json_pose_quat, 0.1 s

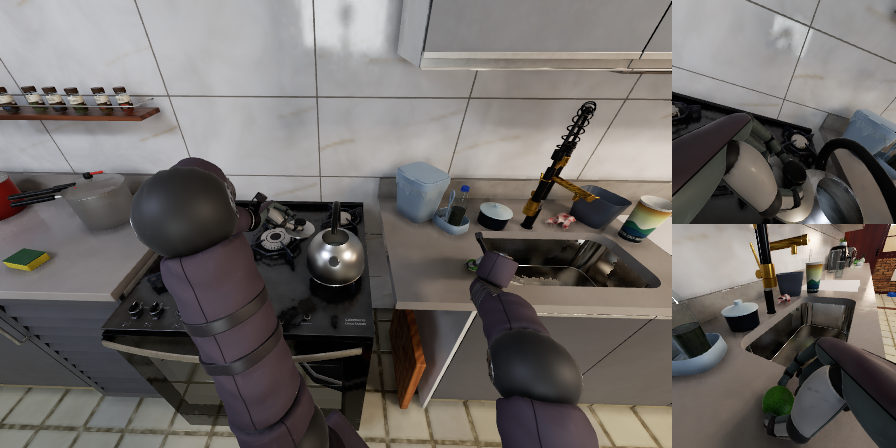R 817 203 24, 33 55 -77, 86 -52 0, 23, tips 15 11 139, 15 63 140, 7 36 68, -9 34 60, -22 34 54. L 395 622 186, 71 -38 -59, -46 -89 0, 17, tips 16 -15 139, 15 -57 140, 7 -37 66, -9 -36 57, -23 -36 52. Camera 32 66 679, 54 58 -61, 73 -69 0
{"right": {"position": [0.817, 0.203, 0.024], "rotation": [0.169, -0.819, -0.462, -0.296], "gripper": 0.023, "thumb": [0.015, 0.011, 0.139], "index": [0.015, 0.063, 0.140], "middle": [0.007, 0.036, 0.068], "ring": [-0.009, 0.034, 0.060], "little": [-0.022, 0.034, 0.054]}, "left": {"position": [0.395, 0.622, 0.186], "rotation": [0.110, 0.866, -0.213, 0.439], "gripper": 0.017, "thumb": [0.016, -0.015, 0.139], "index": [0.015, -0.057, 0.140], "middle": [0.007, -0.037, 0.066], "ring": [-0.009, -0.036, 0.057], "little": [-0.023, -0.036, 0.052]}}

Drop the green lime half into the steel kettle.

{"right": {"position": [0.815, 0.201, 0.039], "gripper": 0.009, "thumb": [0.016, 0.015, 0.139], "index": [0.016, 0.057, 0.139], "middle": [0.007, 0.037, 0.067], "ring": [-0.009, 0.035, 0.058], "little": [-0.023, 0.035, 0.053]}, "left": {"gripper": 0.001, "thumb": [0.016, -0.025, 0.138], "index": [0.016, -0.048, 0.136], "middle": [0.007, -0.037, 0.065]}}
